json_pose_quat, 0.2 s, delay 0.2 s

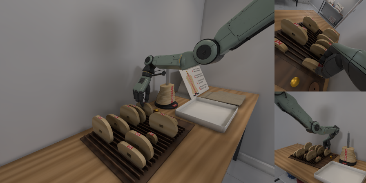R 689 -60 95, -1 -11 -99, 11 99 -11, 2, tips 20 40 149, 21 71 150, 8 52 88, -13 48 78. Camera 285 552 416, 57 -76 -31, -81 -59 -2
{"arm": {"position": [0.689, -0.060, 0.095], "rotation": [0.003, -0.056, -0.997, 0.053], "gripper": 0.002, "thumb": [0.020, 0.040, 0.149], "index": [0.021, 0.071, 0.150], "middle": [0.008, 0.052, 0.088], "ring": [-0.013, 0.048, 0.078]}}

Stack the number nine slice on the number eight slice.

{"arm": {"position": [0.689, -0.059, 0.108], "gripper": 0.000, "thumb": [0.022, 0.060, 0.142], "index": [0.024, 0.052, 0.143], "middle": [0.008, 0.052, 0.082], "ring": [-0.013, 0.048, 0.072]}}
